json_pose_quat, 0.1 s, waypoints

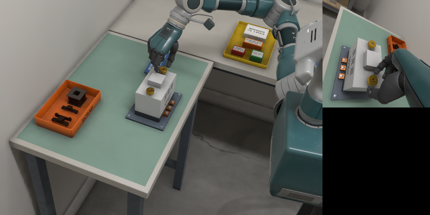R 454 -273 130, 0 -1 -100, 53 85 0, 18, tips 15 24 124, 15 70 125, 7 45 73, -10 40 66, -22 39 59. Base. Camera 294 740 977, 11 -70 -71, -97 -22 7
{"arm": {"position": [0.454, -0.273, 0.130], "rotation": [0.000, 0.274, 0.962, -0.003], "gripper": 0.018, "thumb": [0.015, 0.024, 0.124], "index": [0.015, 0.070, 0.125], "middle": [0.007, 0.045, 0.073], "ring": [-0.010, 0.040, 0.066], "little": [-0.022, 0.039, 0.059]}, "base": [0.000, 0.000, 0.000]}

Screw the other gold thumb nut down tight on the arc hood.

{"arm": {"position": [0.454, -0.271, 0.130], "rotation": [-0.001, 0.031, 1.000, -0.002], "gripper": 0.019, "index": [0.015, 0.069, 0.125], "middle": [0.007, 0.044, 0.073], "ring": [-0.010, 0.041, 0.065], "little": [-0.021, 0.040, 0.059]}}
